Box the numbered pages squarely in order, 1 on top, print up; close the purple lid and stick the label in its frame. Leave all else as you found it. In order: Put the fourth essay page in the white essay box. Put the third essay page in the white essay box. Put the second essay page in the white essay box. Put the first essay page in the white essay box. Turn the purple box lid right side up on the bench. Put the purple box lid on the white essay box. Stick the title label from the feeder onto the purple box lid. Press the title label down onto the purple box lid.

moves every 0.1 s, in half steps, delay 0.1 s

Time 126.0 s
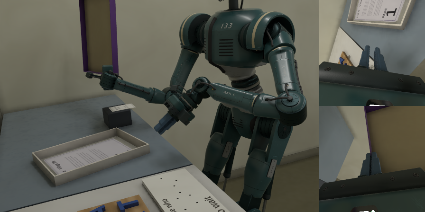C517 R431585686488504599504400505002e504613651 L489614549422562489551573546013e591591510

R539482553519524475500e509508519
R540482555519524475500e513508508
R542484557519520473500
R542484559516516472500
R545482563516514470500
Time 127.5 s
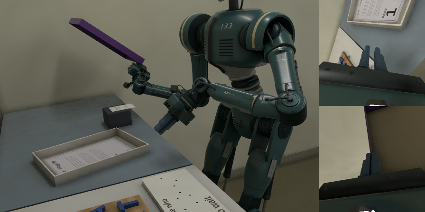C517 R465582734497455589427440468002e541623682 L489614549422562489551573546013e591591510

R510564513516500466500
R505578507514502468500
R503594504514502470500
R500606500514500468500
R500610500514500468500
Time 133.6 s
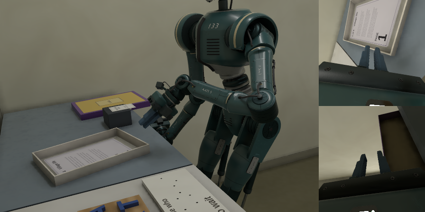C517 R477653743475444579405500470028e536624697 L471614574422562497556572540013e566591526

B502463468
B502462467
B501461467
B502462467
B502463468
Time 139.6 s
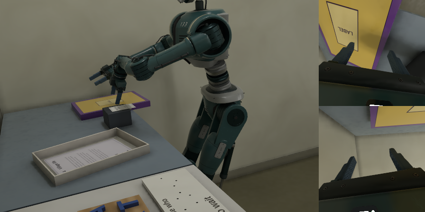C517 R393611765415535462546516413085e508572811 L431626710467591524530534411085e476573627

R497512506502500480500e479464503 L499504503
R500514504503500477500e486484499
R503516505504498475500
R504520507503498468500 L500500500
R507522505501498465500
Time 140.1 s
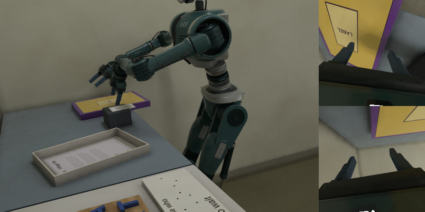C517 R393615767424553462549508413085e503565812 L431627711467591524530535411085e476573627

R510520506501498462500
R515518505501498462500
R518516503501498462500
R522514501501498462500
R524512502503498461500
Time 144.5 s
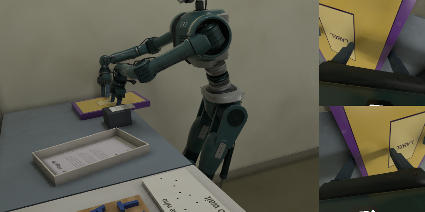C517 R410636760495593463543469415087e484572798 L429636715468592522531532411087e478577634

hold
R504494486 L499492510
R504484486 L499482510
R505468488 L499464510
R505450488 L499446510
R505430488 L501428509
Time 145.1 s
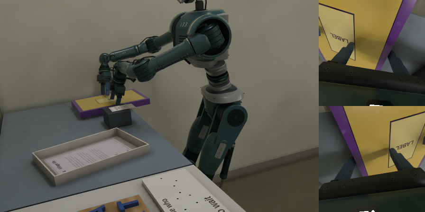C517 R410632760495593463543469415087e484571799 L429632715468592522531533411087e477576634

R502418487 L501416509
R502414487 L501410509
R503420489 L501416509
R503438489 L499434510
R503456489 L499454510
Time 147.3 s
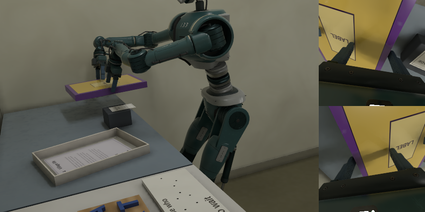C517 R408607749496593463545469416087e481563793 L428607704467592522533533411087e474564623

B502510504
B502509504
B502508503
B502507503
B501505502
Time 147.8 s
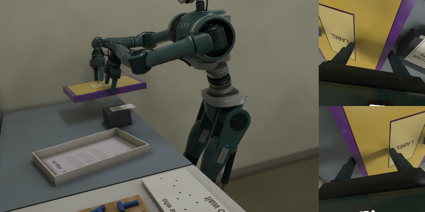C517 R407607742496593463546469417087e480563787 L428607697467592521534533412087e475564617

B501504502
L500498509
hold
B500501500
B500502501
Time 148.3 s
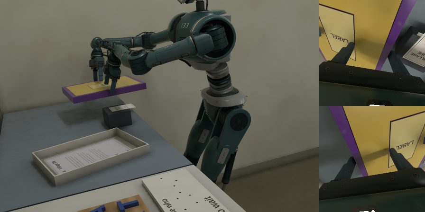C517 R406608740496593463546468417087e479563784 L428607695467592521535533412087e475564615

B501504502
B501505502
B501507503
B501508503
B502509504
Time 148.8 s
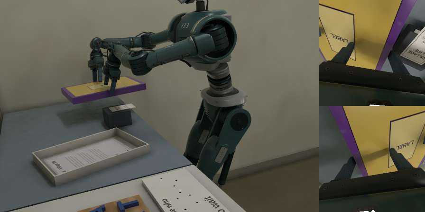C517 R406607736497593463547468418087e478563780 L428607691467592521535533412087e476564611

B502509504
R504500489 B502510504
B502510504
B503510504
B503510504
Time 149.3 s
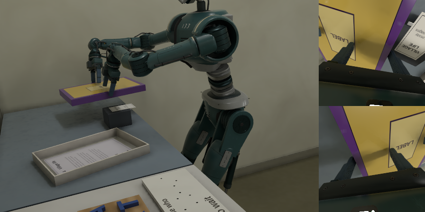C517 R405607729497593463548468418087e477563775 L427607685466592520537533413087e477564606

B502510504
B502510504
B502509504
B501507503
B501506503
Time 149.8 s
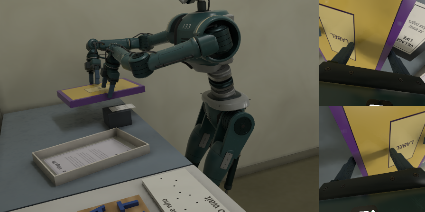C517 R404607721498593463549468419087e475563769 L427607678466592520538533413087e477564599

B501505502
hold
B500501501
hold
B501502500
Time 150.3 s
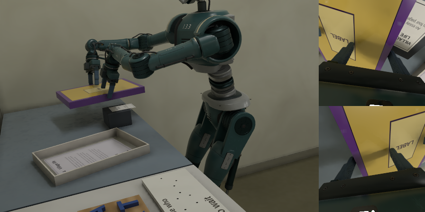C517 R404608719498593462550468419087e474563766 L427607675466592520538533414087e478564597

B501503501
B501505502
B501506503
B502507503
B502508503
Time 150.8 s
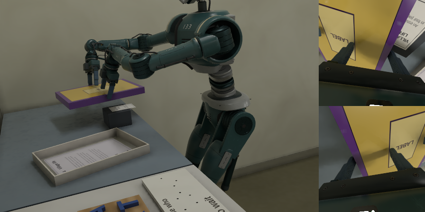C517 R403607715498593462550468420087e474563763 L427607672466592519539533414087e478564593

B502509503
B502510504
B502510504
B502510504
B502510504
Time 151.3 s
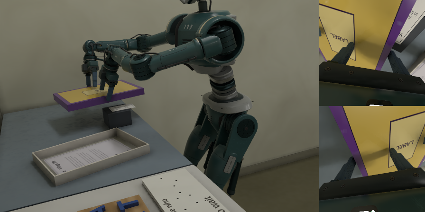C517 R403608709499593462551468420087e473563758 L427607665466592519540533414087e479564589

B502510505
B502510504
B502509504
B502508503
B501506503
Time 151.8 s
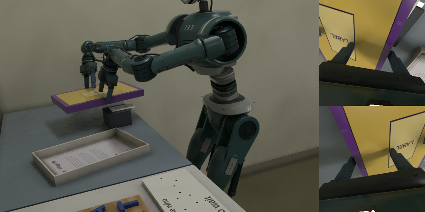C517 R402608700499593462553468421087e471563750 L427607658465592518541533415087e481564581

B501505502
B501504502
hold
B500501500
B501503501
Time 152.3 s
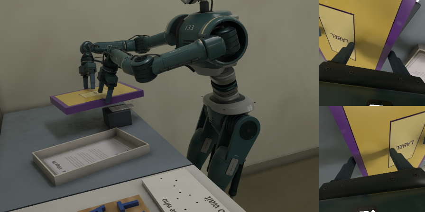C517 R402608698499593462553468421087e471563748 L427608655465592518542533415087e481564579

B501505502
B501505502
hold
hold
hold
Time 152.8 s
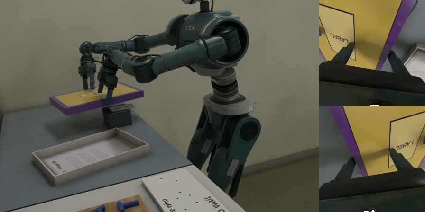C517 R402607696500593462553468421087e470563746 L427607653465592518542533415087e482564577

hold
hold
E501500
E515500
E541500
E575500
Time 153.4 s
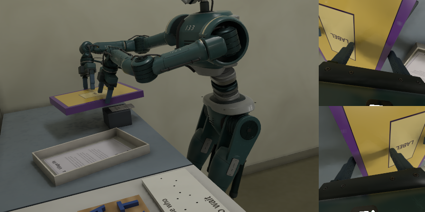C517 R402608696500593462553468421087e470563746 L427607653465592518542533415087e482564577

E607500
E630500
L497498508504502501500 E640500
E636500
E617500
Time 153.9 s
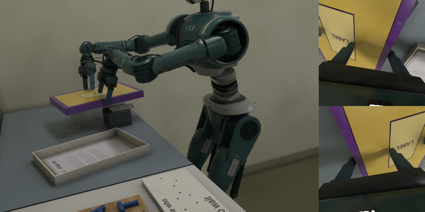C517 R402608696500593462553468421087e470563746 L427608653466592518542533415087e482564577

E586500
E550500
L499498509
hold
hold
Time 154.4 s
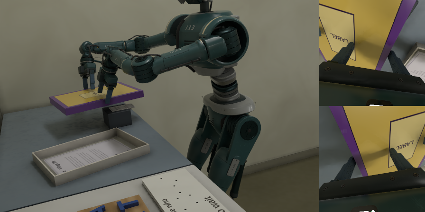C517 R402608696500593462553468421087e470563746 L427607653466592518542533415087e482564577

hold
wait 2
R506498477 L500496497
R506498463498496499500 L500496483
R508496440 L503496461
R509494421 L504496442506500502500
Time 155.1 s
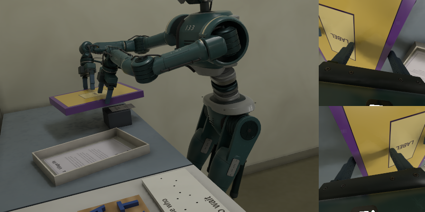C517 R402607692499593463554469422087e469564744 L427607650466592518542533415087e482564572

R513492401497496498500 L506496421
R513492390 L507494410506500502500
R513494383500496497500 L507496402506498502500
R513496380500496497500 L507496402
R513496380498496499500 L506498400505500503500
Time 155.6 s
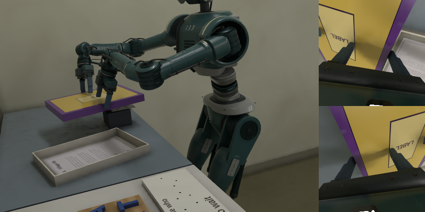C517 R403606668500594465555470422087e460566732 L430607626466592519544534417087e490566550

R515496381498496499500 L508498401506500502500
R515496381497496498500 L508500401506498502500
R515498381497496498500 L505498401
R515498381498496499500 L507500402505500503500
R515496381500496497500 L507500402506500502500
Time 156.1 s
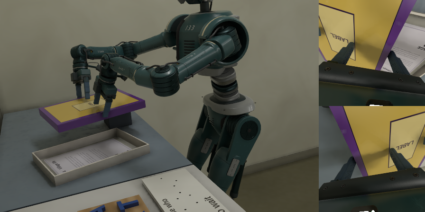C517 R405606640501594466556471422087e452566712 L432607598465592520545535418087e504567531

R516498379 L506500400506498502500
R515498381498496499500 L505498401e559490451
R516500382498494499500 L507500402505500503500e557490457
R517500385 L506502407507500505500e555494463
R514510395497496498500 L505512416
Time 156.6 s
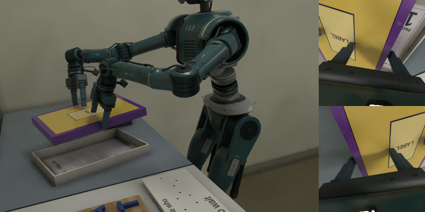C517 R407606612502595468557473423087e449564686 L434608570465591522546537420087e519565518

R514518407497496498500 L504520427505498503500
R513530421 L502532445
R513540436498498499500 L500540458
R513544450 L499542470
R511540459 L497538481
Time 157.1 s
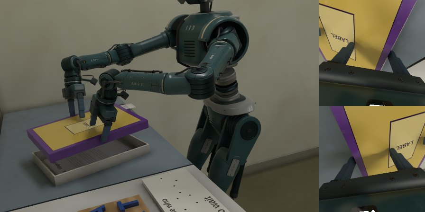C517 R407613593503595470558474423087e454564667 L436616553465591523547538421087e527567515

R511528471 L497528491503500502500
R510518478497496498500 L497518498
R510508482 L495508504
hold
hold
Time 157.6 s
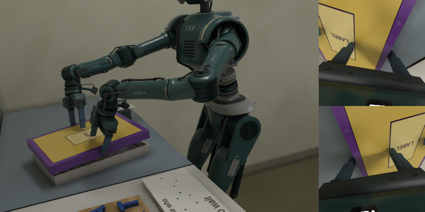C517 R408619590503595470559474423087e456564662 L436622549465591522548538421087e528568515

hold
R507504490 L495502511
R507512490 L495508511505500503500
R507520490 L495518511
R508524491 L494524513
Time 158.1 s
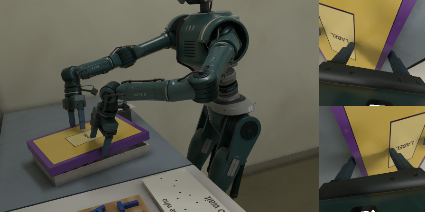C517 R407621590503595470559474423087e456565662 L436623549465591523548539421087e528569515

R509520497 L495520518
R512514501 L496512524
R513506506 L499504529
R513502509 L500500532
R511502508494496498500 L498498528502500501500
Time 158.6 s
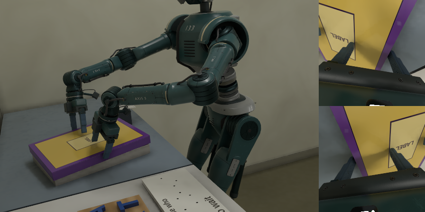C517 R408625593502595470559474423087e455568666 L437628552465591523548538421087e527571516

R512508504492498497500 L496500524499500502500
R511514498490498498500 L495502518497502505500
R509516494487498498500 L495504514495502504500
R508514491487498498500 L496504512496502502500
R507510490 L495504511498500503500
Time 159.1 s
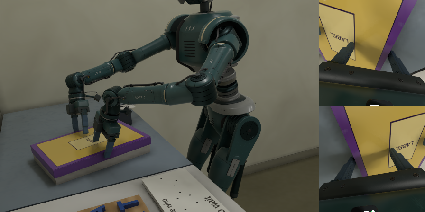C517 R408628595502594465559470425087e454571672 L437629554465592518548534419086e526571517

R510504490
hold
L496496512503502502500
R508498489
hold
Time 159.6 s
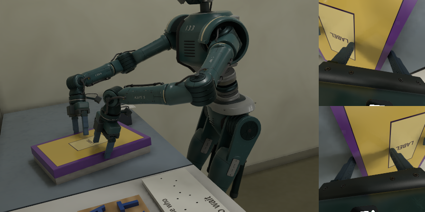C517 R408630595502593464559469425087e455573673 L437629554465592516548533419086e526572517

hold
R510502490 L495504511
R511510488 L493510510
R509518487495498497500 L494518508
R509522487 L494520508
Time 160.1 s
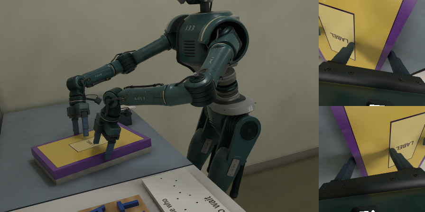C517 R408631595502593464559469425087e455573672 L437631554465592516548533419087e525572517

R509520487 L495518511
R509514487 L495514511
R509506487
L495502511
hold
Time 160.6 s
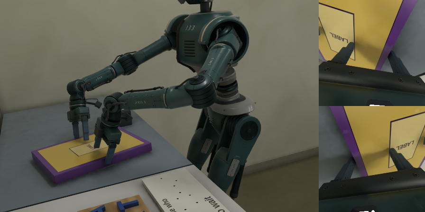C517 R408635595502593463559469425087e456575671 L437635554465592516548532419087e525574518

hold
R510502490 L496502509
R506500495 L499500504
R502498501 L505498496
R496490509 L511490488
R486470520 L514472480
R481450523 L516452477e523472482
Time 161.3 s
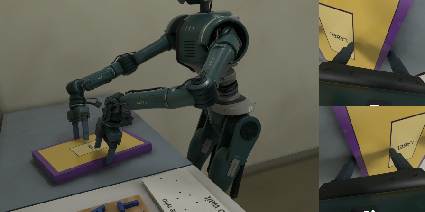C517 R407634596504592462559467426085e455574673 L438633552464592518548534419085e529572516

R484436523 L516436477e521464480
R489430519 L515432481
R491442513 L511442488
R494460508 L506458492
R498480503 L502480494
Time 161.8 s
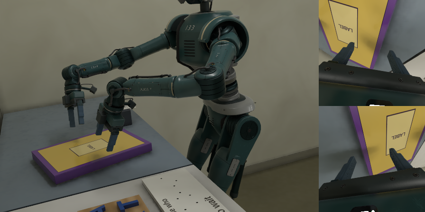C517 R404618601504592461559467426085e452568678 L442618547464591518547535419085e533565512

hold
hold
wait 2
B499500499
B491497490
B476493475
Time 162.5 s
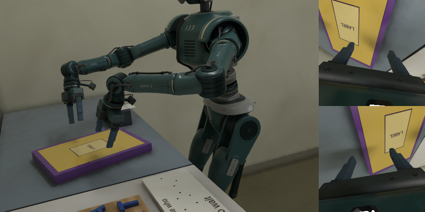C517 R404617603504592462558467426085e453567680 L442617548464591518547535419085e533565513

L502496504 B462489461
R503494507499500502500 B454488454
B457488456
R499502497 B467491466
B484495483
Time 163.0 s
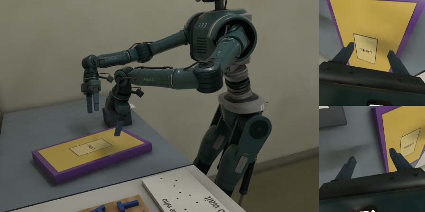C517 R418616635498592461548467419085e474567701 L448616575466591523535534413085e532565525

hold
hold
hold
hold
hold
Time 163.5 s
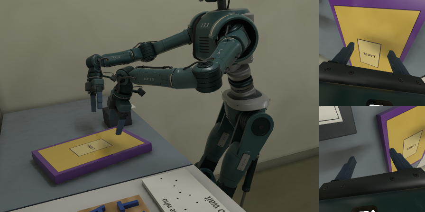C517 R419616637497592461547467418085e479567706 L448616577467591523534535412085e532565528

hold
R497502507501498503500 L499500502498498504475
R497502516502496505500 L501500507496494509500
R493504528505492509500 L502498514490490515500
R492504536506490512500 L501496521490488522500
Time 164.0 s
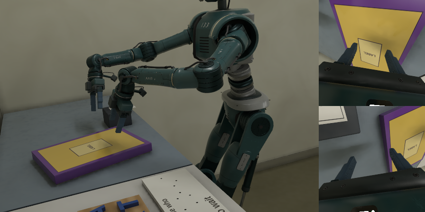C517 R419617640496592462549469419085e479567707 L448616578462590520535534413067e533565528

R489504541505488513500 L499492530492486525500
R491502542505486513500 L498488541495486524500
R492502540506486512500 L498486555500486524500
R492500540506488512500 L498484564503486526500
R492498540507488514500 L498486574508486526500
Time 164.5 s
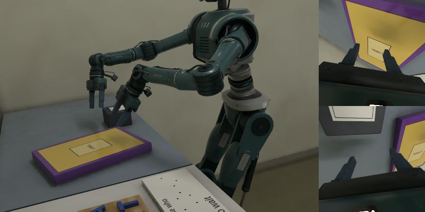C517 R416617651489594466561479424085e479568716 L448614589441580510538538416060e533568529

R492498540507488514500 L498486583511484523500
R494498541507486514500 L498488592516482521500
R494498541507486514500 L497490598522480519500
R495496542507486514500 L501494600525480517500
R496496540505486513500 L504496597526478515500
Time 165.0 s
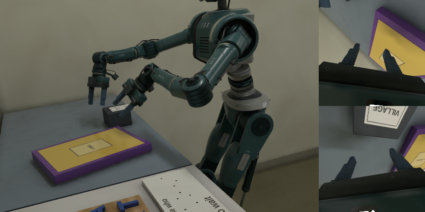C517 R415616663480593471573494432085e482567728 L448610615424564510542560431060e523582543

R498498532504490511500 L508500595527478513500
R499500521503494508500 L511504592528478511500
R499500511 L514506587526476510500
L518508584527476508500
L521512581529476509500
